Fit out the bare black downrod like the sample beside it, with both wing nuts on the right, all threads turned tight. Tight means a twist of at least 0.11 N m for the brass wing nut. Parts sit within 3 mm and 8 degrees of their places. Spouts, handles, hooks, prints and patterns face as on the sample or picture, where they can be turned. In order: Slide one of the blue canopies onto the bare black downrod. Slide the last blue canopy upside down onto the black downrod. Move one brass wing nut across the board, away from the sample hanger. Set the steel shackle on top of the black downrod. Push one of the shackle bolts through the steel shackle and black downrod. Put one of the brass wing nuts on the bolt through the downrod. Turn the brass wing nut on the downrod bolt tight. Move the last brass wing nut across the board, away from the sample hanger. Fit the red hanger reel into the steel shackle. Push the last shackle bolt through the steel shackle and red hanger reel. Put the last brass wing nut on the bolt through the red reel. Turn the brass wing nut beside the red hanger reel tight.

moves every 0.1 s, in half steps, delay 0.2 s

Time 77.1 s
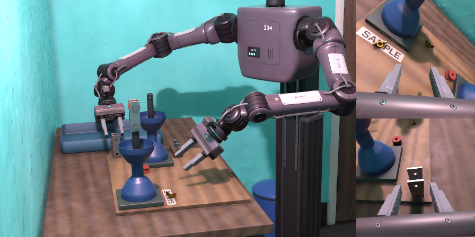C515 R437648750522562425404501473048e481579848 L498648663424565495462461584048e626600679

L512510442461536482500
L497524439472526488500
L485534452483516493500
L479532475
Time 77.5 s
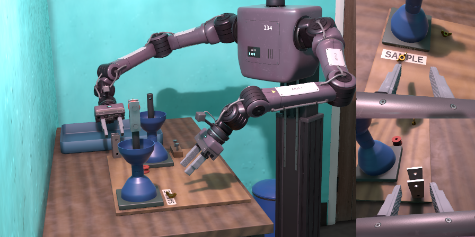C515 R438648750522562425404501473048e481579848 L500650651432573493485495599048e619593676

L483522493
hold
hold
L504498501
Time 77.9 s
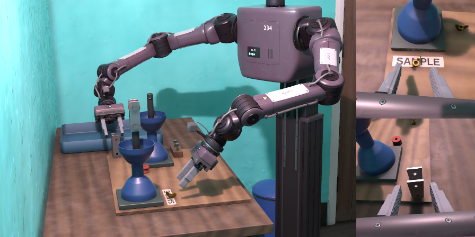C515 R437648750522562425404501473048e481579848 L496656645433574493490500599048e613593677

hold
R504504491 L496508499500500500488
R509514477499498502500 L484522498
R512522466 L476530500500498497500
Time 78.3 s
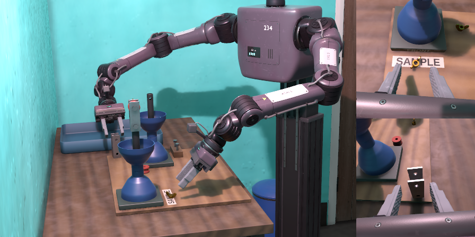C515 R438648750522562425404501473048e481579847 L496656645433574493489500599048e612593677

R513526465499498502500 L474532499
R514522470 L478526497
R509514480 L486516500
R508506489 L494506501
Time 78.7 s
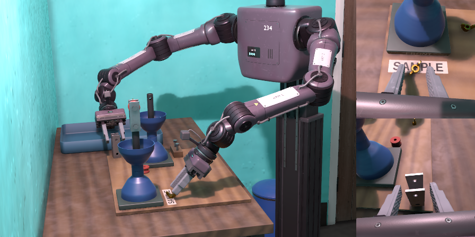C515 R439653743523561424404500471048e481583842 L490664645434575492489500599036e603594680

R507502497 L502502501
hold
hold
hold
